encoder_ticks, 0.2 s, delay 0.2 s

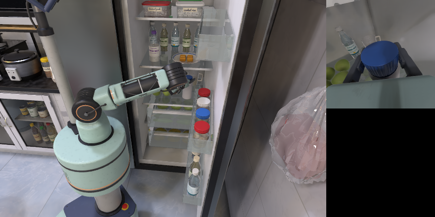R joints 30 73 51 99 -16 -50 -41, 801 114 178, 96 27 -11, 27 -96 0, 60. Torso joints 52. Camera -168 -791 855, 50 63 -59, 78 -62 -1
2392,2874,2624,3171,1861,1482,1586,60,52

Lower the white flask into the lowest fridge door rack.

2554,2817,2628,3380,1757,1434,1615,50,53
